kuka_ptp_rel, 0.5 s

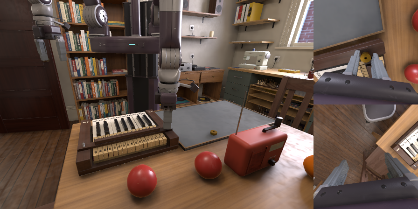R joints 6 14 22 123 0 21 -6, 347 -220 296, 0 0 -100, 0 100 0, 94. L joints 19 53 31 89 -2 6 -94, 395 302 85, 0 0 -100, 98 21 0, 32. Torso joints 824. Base. Camera 861 391 341, -90 -25 -36, -27 96 1

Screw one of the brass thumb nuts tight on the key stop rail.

L: PTP_REL {A1 -0.04, A2 -1.84, A3 1.51, A4 -0.55, A5 1.71, A6 1.04, A7 59.13}
